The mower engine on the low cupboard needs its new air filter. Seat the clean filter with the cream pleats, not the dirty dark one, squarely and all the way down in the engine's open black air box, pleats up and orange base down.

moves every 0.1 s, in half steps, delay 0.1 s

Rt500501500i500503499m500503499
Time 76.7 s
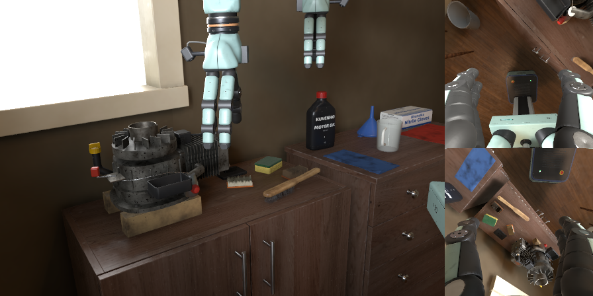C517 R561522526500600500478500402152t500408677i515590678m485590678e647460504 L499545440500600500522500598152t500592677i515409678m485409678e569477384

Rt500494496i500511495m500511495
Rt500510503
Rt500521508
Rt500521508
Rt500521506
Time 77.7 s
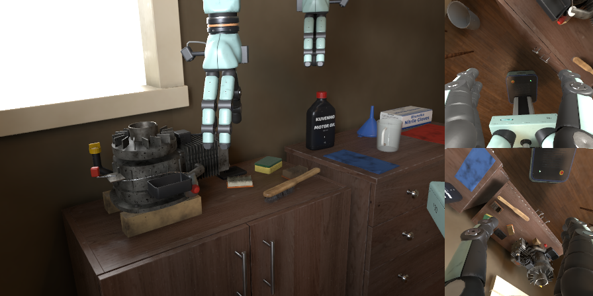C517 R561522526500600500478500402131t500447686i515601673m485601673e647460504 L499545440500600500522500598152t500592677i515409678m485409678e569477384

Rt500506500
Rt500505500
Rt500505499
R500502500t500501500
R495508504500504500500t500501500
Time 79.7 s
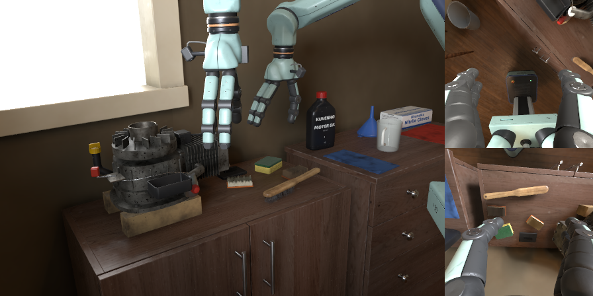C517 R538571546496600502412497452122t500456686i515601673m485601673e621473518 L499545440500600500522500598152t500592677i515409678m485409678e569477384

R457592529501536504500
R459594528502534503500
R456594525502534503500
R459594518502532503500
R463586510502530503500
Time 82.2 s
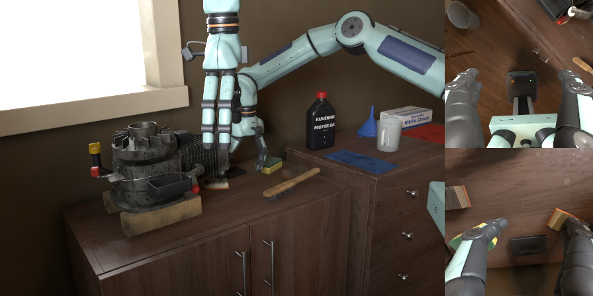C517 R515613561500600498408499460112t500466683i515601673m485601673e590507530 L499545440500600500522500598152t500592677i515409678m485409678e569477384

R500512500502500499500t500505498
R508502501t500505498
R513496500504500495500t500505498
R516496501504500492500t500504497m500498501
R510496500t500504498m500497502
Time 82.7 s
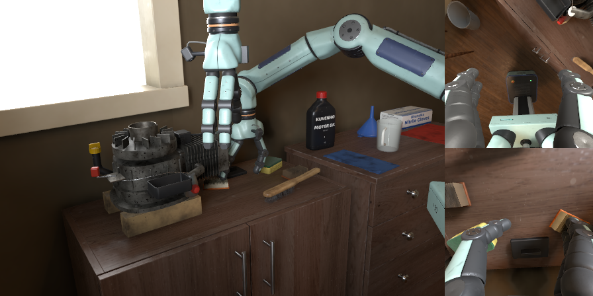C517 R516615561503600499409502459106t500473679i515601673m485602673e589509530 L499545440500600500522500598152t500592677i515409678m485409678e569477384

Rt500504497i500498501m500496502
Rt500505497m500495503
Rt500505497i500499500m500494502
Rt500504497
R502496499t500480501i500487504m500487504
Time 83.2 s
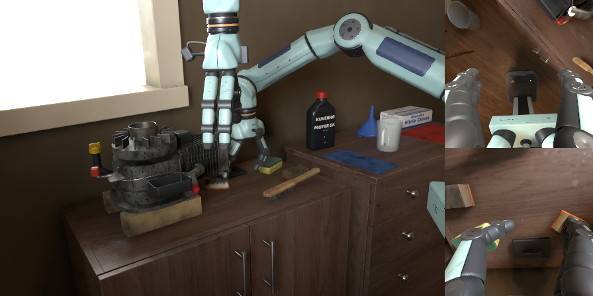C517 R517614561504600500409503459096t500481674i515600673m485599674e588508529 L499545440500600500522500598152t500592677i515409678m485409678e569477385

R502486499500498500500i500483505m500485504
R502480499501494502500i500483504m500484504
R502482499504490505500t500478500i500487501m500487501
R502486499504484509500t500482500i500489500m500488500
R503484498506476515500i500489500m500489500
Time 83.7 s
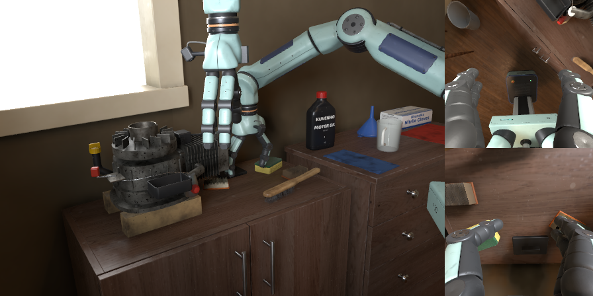C517 R517611561500600502412501453106t500448676i515577678m485576678e592504529 L499545440500600500522500598152t500592677i515409678m485409678e569477385

R502484496509470518500i500490500m500490500
R501488492509470518500t500499500i500489500m500490500
R499496488507470520500t500501500i500489500m500489500e542474513
R500500487507468520500i500489500m500489500e542478516
R500502487507468520500t500502500i500489500m500489500
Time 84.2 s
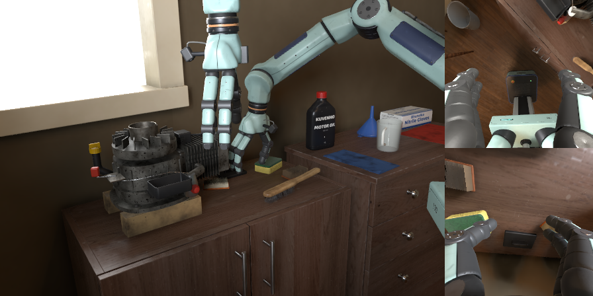C517 R517609559483598506428492431093t500445676i515560678m485560678e602496531 L499545440500600500522500598152t500592677i515409678m485409678e569477385

R498500487509468518500t500503500i500489500m500489500
R498502487509470518500t500505500i500489500m500488500
R496502488507470520500t500506500i500489500m500488500
R496504488507470520500t500507500i500489500m500489500
R490504490507468520500t500509500i500495500m500495500
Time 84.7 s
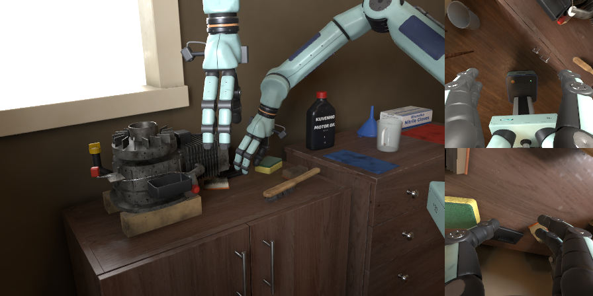C517 R516609556464593506452487413069t500451676i515543678m485542678e611492535 L499545440500600500522500598152t500592677i515409678m485409678e569477384

R487506490509468518500t500505500i500496500m500496500
R486508491509468518500t500505500
R486508491507468520500t500501500
R484508492507470520500t500506499i500495499m500495499
R482508493507470520500t500502500i500499500m500499500
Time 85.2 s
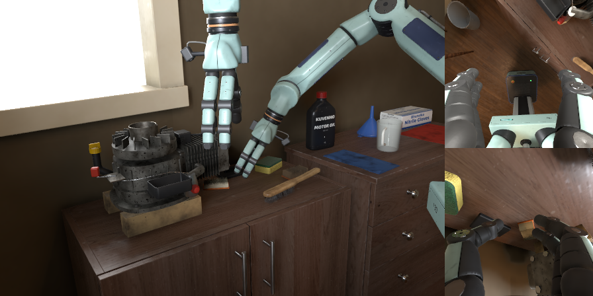C517 R511611553448586500481489402057t500459676i515538678m485538678e617497542 L499545440500600500522500598152t500592677i515409678m485409678e569477384

R480510490507468520500t500503500i500498500m500498500
R475512493507468520500t500499501i500501501m500502501
R468516494507470520500i500501500
R469514495506474518500i500501500m500501500
R475512496505480514500
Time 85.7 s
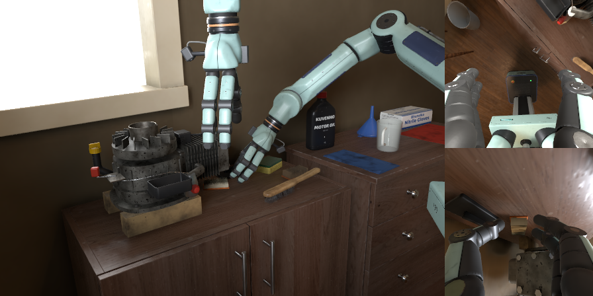C517 R505613551437577491507494400056t500460677i515538678m485538678e622508551 L499545440500600500522500598152t500592677i515409678m485409678e569477384

R484506499503486508500
R492502499501494504500
hold
R502500499
hold
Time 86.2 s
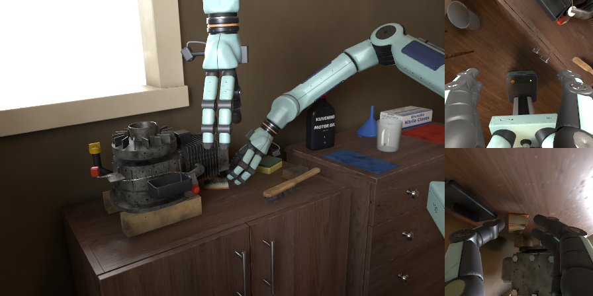C517 R502614550434574487516496401056t500460677i515538678m485538678e624517556 L499545440500600500522500598152t500592677i515409678m485409678e569477384

hold
hold
R492502499t500503500i500497500m500497500
R482506499i500498500
R472512499t500501500i500499500m500499500
R469514498t500502500i500499500m500499500
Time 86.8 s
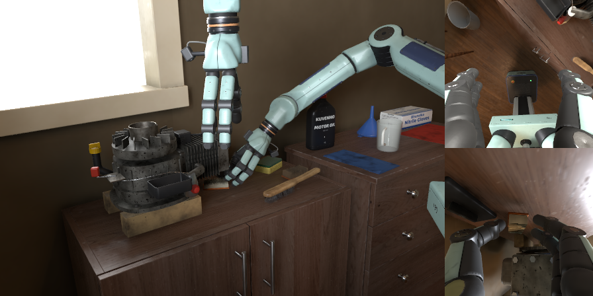C517 R499616550434574487516496401052t500462677i515537678m485536678e621519556 L499545440500600500522500598152t500592677i515409678m485409678e569477384

R470512497t500501500
R479510498
R486506498
hold
R500500500
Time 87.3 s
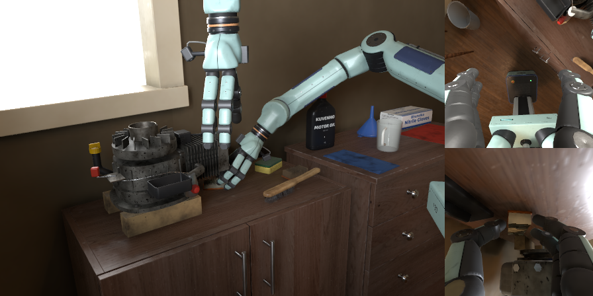C517 R494618550434574487516496401050t500463677i515536678m485535678e617522555 L499545440500600500522500598152t500592677i515409678m485409678e569477384

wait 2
Rt500504500i500497500m500496500
Rt500506500i500495500m500495500
Rt500506500m500495500
Rt500506500i500495500m500495500
Rt500506500i500495500m500495500
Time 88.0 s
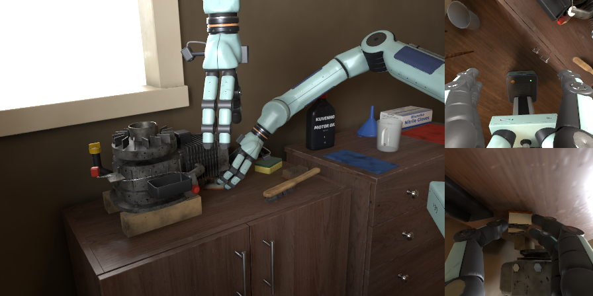C517 R494618550434574487516496401041t500468677i515533678m485531678e617522555 L499545440500600500522500598152t500592677i515409678m485409678e569477385

Rt500500499i500499500m500495500
Rt500499499i500500499m500495500
Rt500506498i500497499m500498499
Rt500511498i500494499m500497499
hold
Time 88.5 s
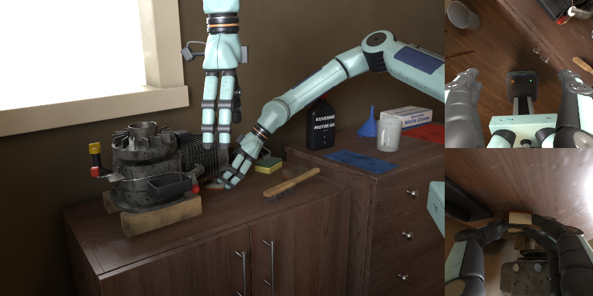C517 R494618550434574487516496401037t500470676i515532678m485527678e617522555 L499545440500600500522500598152t500592677i515409678m485409678e569477385

Rt500508498i500493499m500495498
Rt500508497i500492498m500494498
R504500499t500509497i500491498
R513498500t500510497m500494498
R526496501i500491498
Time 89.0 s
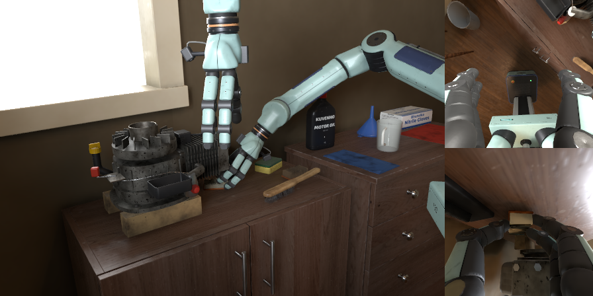C517 R495618550434574487516496401035t500472676i515532678m485526677e617521555 L499545440500600500522500598152t500592677i515409678m485409678e569477385

R540494503t500509498i500492498m500496499
R552494504t500507498m500499500
R564496505
R571498505
R572500504
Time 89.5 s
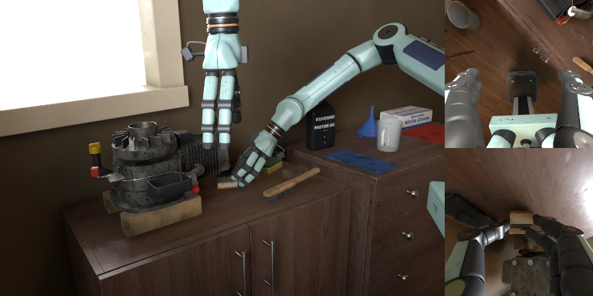C517 R509617551434574487515497401034t500472676i515533678m485525677e629516557 L499545440500600500522500598152t500592677i515409678m485409678e569477385

R568502502
R560504503
R547504503
R531504502
R518506501
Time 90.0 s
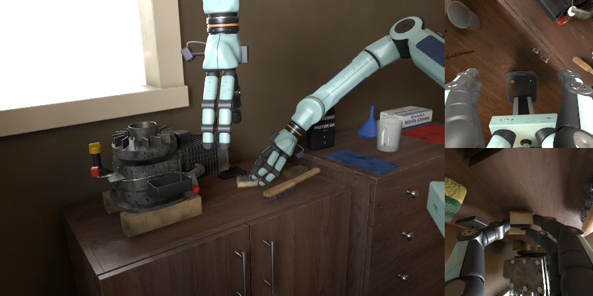C517 R523617552434574487515496401034t500472676i515533678m485525677e640513558 L499545440500600500522500598152t500592677i515409678m485409678e569477385

R508504501
hold
Rt500508498i500490498m500498500
Rt500509498m500497500
R502502499t500507498i500492498m500498500
Rt500502499i500497499m500499500
Rt500499500i500501500m500501500
R500500500
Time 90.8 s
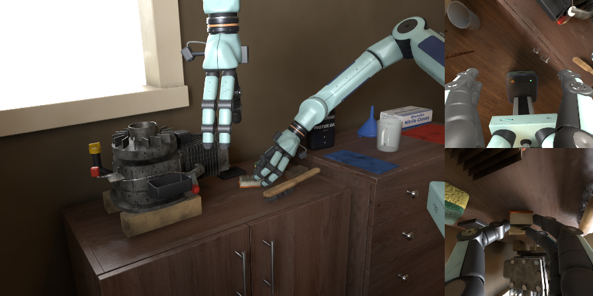C517 R524618552434574487515496401035t500472676i515533678m485525677e641513558 L499545440500600500522500598152t500592677i515409678m485409678e569477385

Rt500499500i500501500m500502500
R500502500i500501500m500502500
Rt500497500i500503500m500504500
Rt500492500i500506500m500511501
R500500500t500489500i500509500m500517501
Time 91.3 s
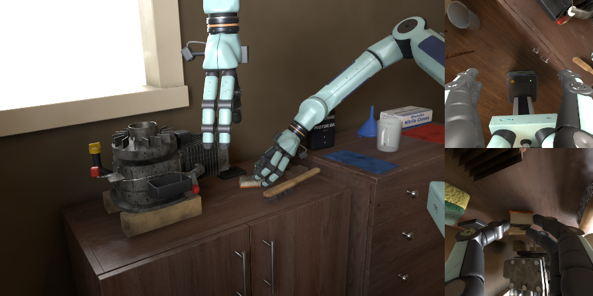C517 R524618552434574487515496401040t500469677i515536679m485527676e641513558 L499545440500600500522500598152t500592677i515409678m485409678e569477385

Rt500488500i500510500m500521501
Rt500488500i500511500m500520500
Rt500489500i500511499m500511500
Rt500489500i500511499m500507500
Rt500489500i500511500m500506501
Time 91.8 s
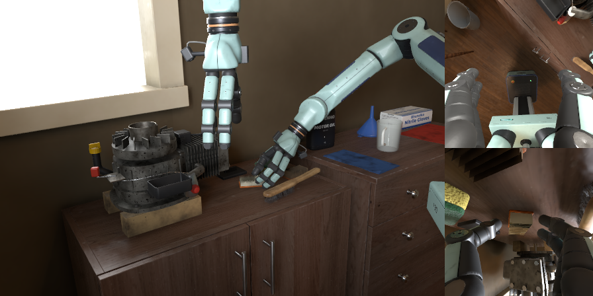C517 R524618552434574487516496401076t500452677i515550678m485551678e641513558 L499545440500600500522500598152t500592677i515409678m485409678e569477384

Rt500489500i500511500m500509500
Rt500491500i500508500
Ri500504500m500505500
Ri500501500
Ri500499500
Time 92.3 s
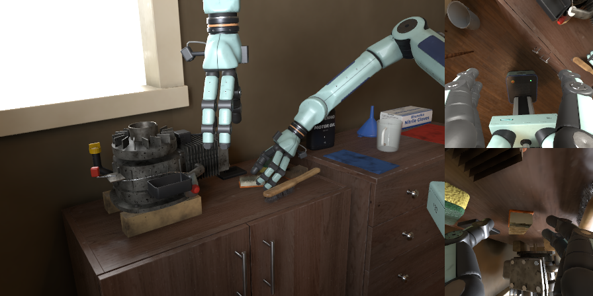C517 R524618552434574487516496401103t500437677i515564678m485561678e641513558 L499545440500600500522500598152t500592677i515409678m485409678e569477384

Ri500498500
R500496500
R500488500501502494500
R499478498500504487500
R498466497502512479500
R496460498502518476500
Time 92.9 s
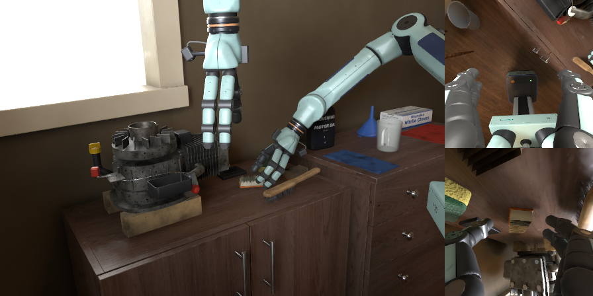C517 R524615552437577488514496401103t500437677i515563678m485562678e639510556 L500545440500600500522500598152t500592677i515409678m485409678e569477385

R493466498500526480500
R495480496499534486500
R496490498499536488500e447446442
R493490498500534490500e454458447
R495492496499534488500e454464447
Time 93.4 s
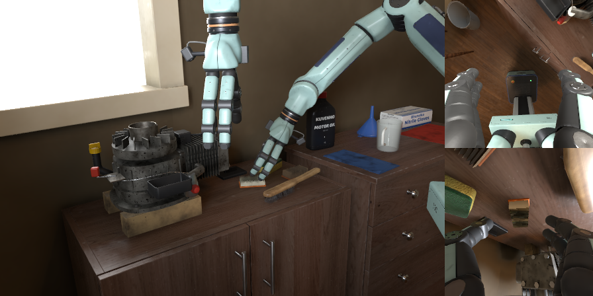C517 R523609552449586503486495401103t500437677i515562678m485562678e624490539 L499545440500600500522500598152t500592677i515409678m485409678e569477385

R495492496497536490500e452466446
R493490498498536491500e455472449
R493492498497536492500
R493496498494538492500
R493500498492540493500
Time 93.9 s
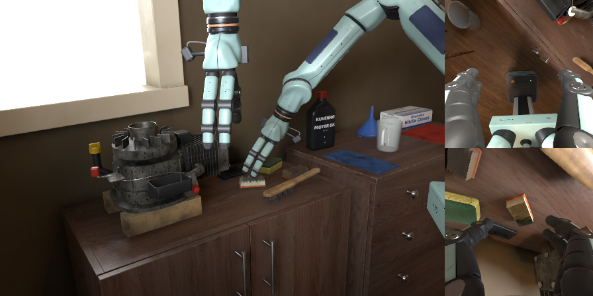C517 R522607551459590515455494411103t500437677i515562678m485562678e613484527 L499545440500600500522500598152t500592677i515409678m485409678e569477385

R490502497492538493500
R492502496492538493500
R492500499492538493500
R493502498491538494500
R492502499491536494500
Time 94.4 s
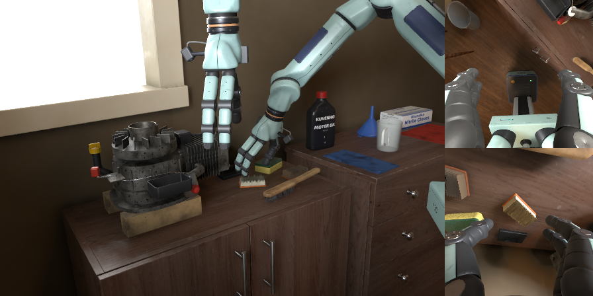C517 R520607551470593520427492432103t500437677i515562678m485562678e605484522 L499545440500600500522500598152t500592677i515409678m485409678e569477384

R492502499491536494500
R492500499492538493500
R494502499492538493500
R493500498492536496500
R494502499492538496500
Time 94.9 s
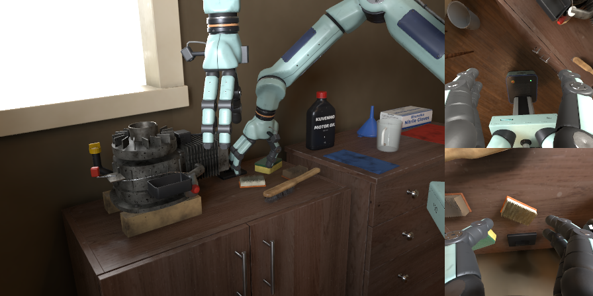C517 R518608551482596521408492461103t500437677i515562678m485562678e599487520 L499545440500600500522500598152t500592677i515409678m485409678e569477384

R492500499491538494500
R492502499491536494500
R493502500494530495500
R496500501495522496500
R497500500496512498500
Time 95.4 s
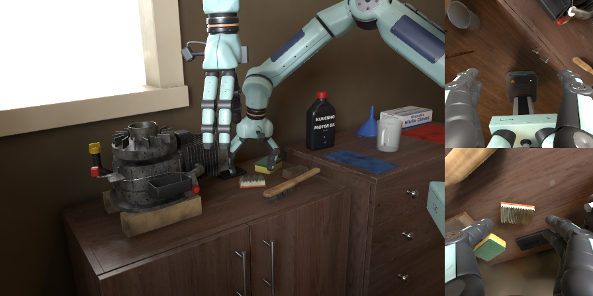C517 R517608550493598518401494491103t500437677i515562678m485562678e593491518 L499545440500600500522500598152t500592677i515409678m485409678e569477384

hold
R500500500500502500500
hold
hold
R503506500t500501500i500498500m500498500
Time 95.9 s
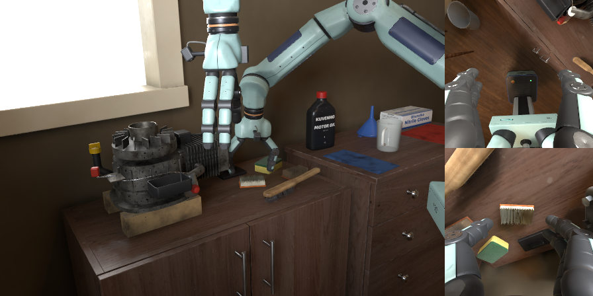C517 R517608550494598517400495496103t500437677i515562678m485562678e593492518 L499545440500600500522500598152t500592677i515409678m485409678e569477385

R503512500t500504500i500495500m500495500
R503522500
R503528500t500504500i500495500m500495500
R503532500i500495500m500495500
R503528500t500502500i500495500m500495500
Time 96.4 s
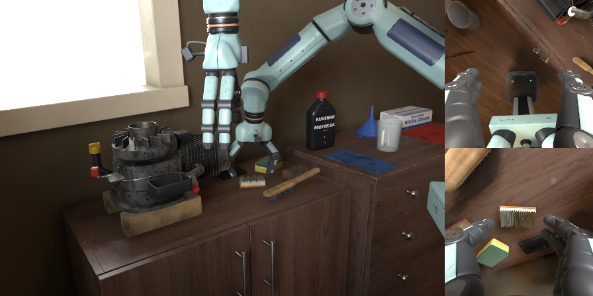C517 R517613551494598517400495496093t500441677i515557678m485557678e591494519 L499545440500600500522500598152t500592677i515409678m485409678e569477385

R502520499t500502500i500495500m500495500
R502512499t500503500i500495500m500495500
R500506500t500503500i500495500m500495500
Rt500504500i500495500m500495500
Rt500504500i500495500m500495500
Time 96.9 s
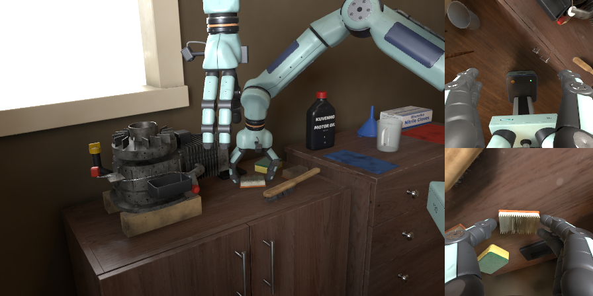C517 R517617551494598517400495496083t500444677i515550678m485549678e590496519 L499545440500600500522500598152t500592677i515409678m485409678e569477384

Rt500505500i500495500m500495500
Rt500500499i500495500m500495500
Rt500502500i500499500m500498500
Rt500507500i500497500m500496500
R502492499t500512499i500494499m500494499
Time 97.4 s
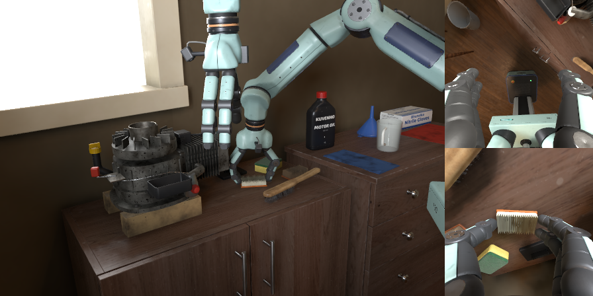C517 R517617551494598517400495496077t500446676i515546678m485546678e590496519 L499545440500600500522500598152t500592677i515409678m485409678e569477385

R502480499i500493499m500493499
R508464491t500511499i500491499m500491499
R523450481
R544446462
R567454446
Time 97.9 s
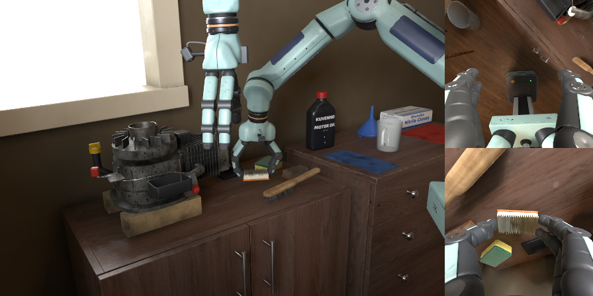C517 R522608547494598517400494495075t500448676i515546678m485546678e596487517 L499545440500600500522500598152t500592677i515409678m485409678e569477385

R562460429500498500500
R533458421502494499500
R489454418502490499500e513472470
R450454422500486497500
R426454430500484497500
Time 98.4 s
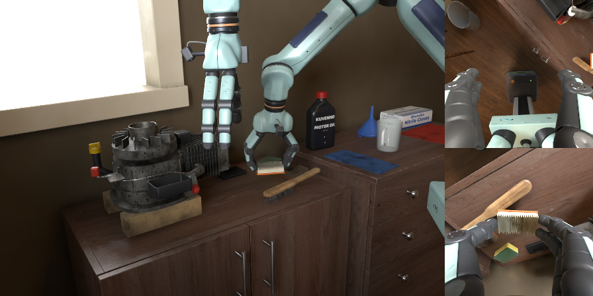C517 R526596527492598518401494489075t500448676i515546678m485546678e603476509 L499545440500600500522500598152t500592677i515409678m485409678e569477385

R419456431502484499500
R419454431501486502500
R420454429501486502500
R420456432501484502500
R417456432501484502500
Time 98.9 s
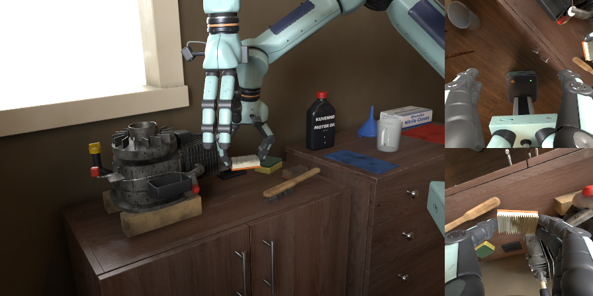C517 R505585509490598517403494475075t500448676i515546678m485546678e593480500 L499545440500600500522500598152t500592677i515409678m485409678e569477384

R418456433503484500500
R418456433503484500500
R416464433501484502500
R409474438501482502500
R411484444502482503500
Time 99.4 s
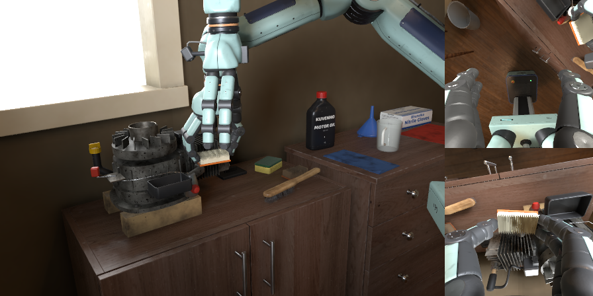C517 R483575492487598517408495461075t500448676i515546678m485546678e579489488 L499545440500600500522500598152t500592677i515409678m485409678e569477384

R420490452502482503500
R426490458501484504500
R434500464502486503500
R440512470501488502500
R451520474501492502500
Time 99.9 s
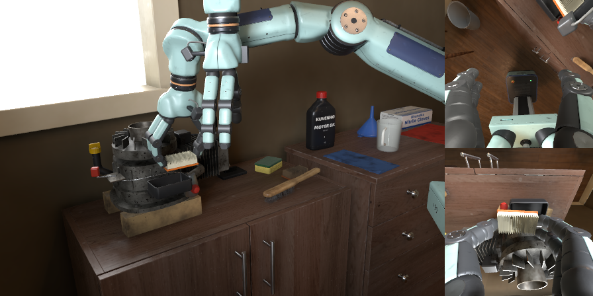C517 R465574481484597517414495449075t500448676i515546678m485546678e564507476 L499545440500600500522500598152t500592677i515409678m485409678e569477384

R469524485500494500500
R487522492
R494514499
hold
hold
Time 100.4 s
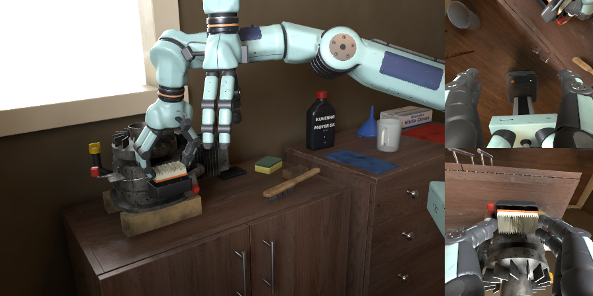C517 R460579479484597516416495446075t500448676i515546678m485546678e560515473 L499545440500600500522500598152t500592677i515409678m485409678e569477384

hold
R501502502497500500500t500512499i500490498m500490498
R501506502t500514499i500489498m500489498
R502512503496500498500
R503516500496498498500
R501518502
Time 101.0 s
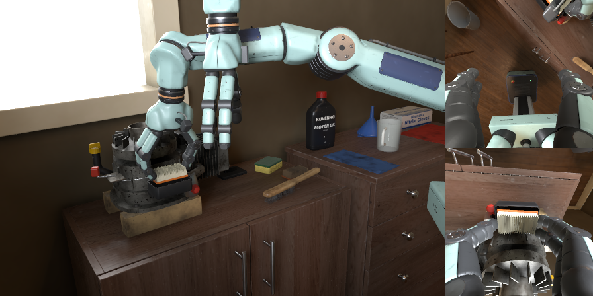C517 R461580479485598514416494446075t500448676i515545678m485545678e560516474 L499545440500600500522500598152t500592677i515409678m485409678e569477385

R500518500
R500516500
R500514500
R500510500
R500504500
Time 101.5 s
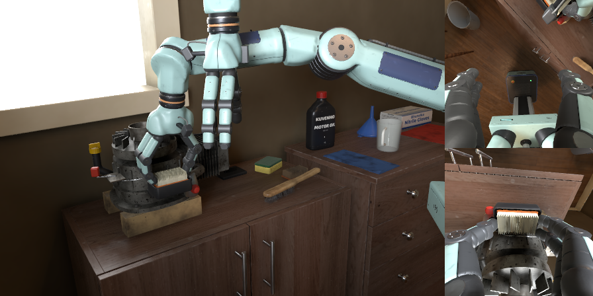C517 R461583479484598513416494446075t500448676i515545678m485545678e560516475 L500545440500600500522500598152t500592677i515409678m485409678e569477384

R500502500
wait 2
Rt500507500i500495500m500495500
Rt500500499i500499500m500499500
R500500500t500499500i500501500m500501500
hold
Rt500500501i500501500m500501500
Rt500499500i500501500m500501500
Rt500496500i500504500m500504500
hold
Rt500498500i500505500m500505500
Rt500501500i500504500m500504500
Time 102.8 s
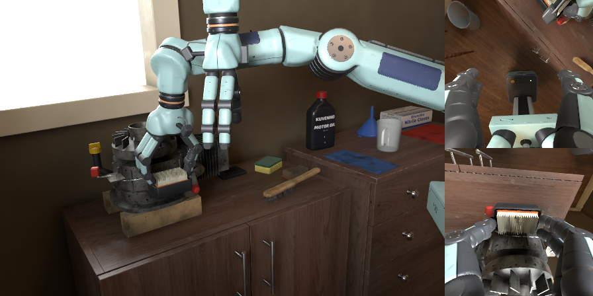C517 R461583479485598513416494446084t500443677i515549678m485550678e560516475 L499545440500600500522500598152t500592677i515409678m485409678e569477384

Rt500502500
R500498500t500503500
R500494500t500502500
R500486500
R501478502
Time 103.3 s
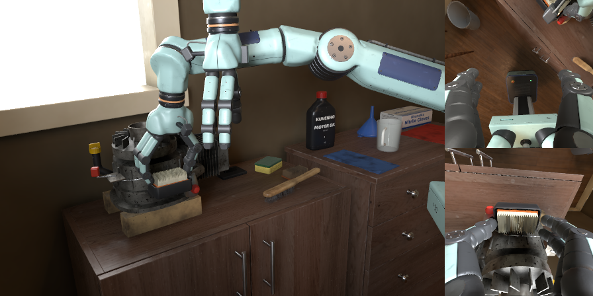C517 R461582479485598513416494446086t500445677i515553678m485553678e560516475 L499545440500600500522500598152t500592677i515409678m485409678e569477385

R499468506504502502500
R499470508507502502500
R498476507507500502500
R499488506504500502500
hold
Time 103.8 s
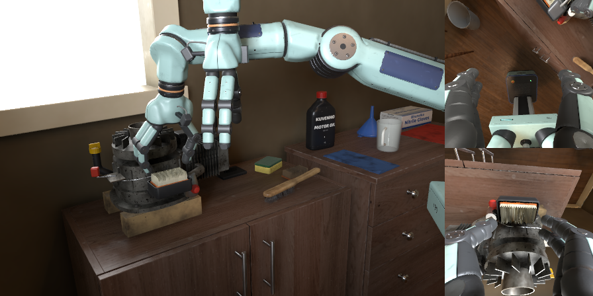C517 R460576481483597517416495446086t500445677i515553678m485553678e561514473 L499545440500600500522500598152t500592677i515409678m485409678e569477385

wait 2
Rt500502500i500498500m500498500
Rt500505500i500494500m500494500
Rt500508500i500491500m500491500
Rt500510500i500489500m500489500
Rt500511500i500489500m500489500
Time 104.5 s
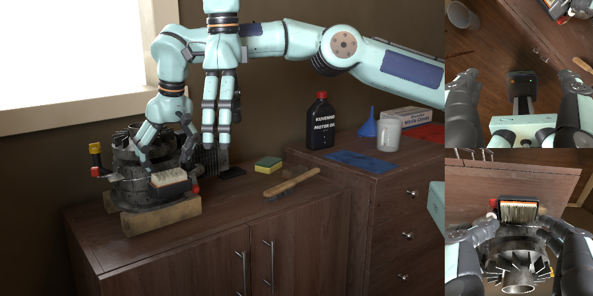C517 R460576481483597517416495446070t500453677i515545678m485545678e561514473 L499545440500600500522500598152t500592677i515409678m485409678e569477384

Rt500511500i500489500m500489500
Rt500511500i500489500m500489500
Rt500503500i500499500m500499500
Rt500504499i500497500m500497500
Rt500502500i500499500m500499500
Rt500505500i500496500m500495500
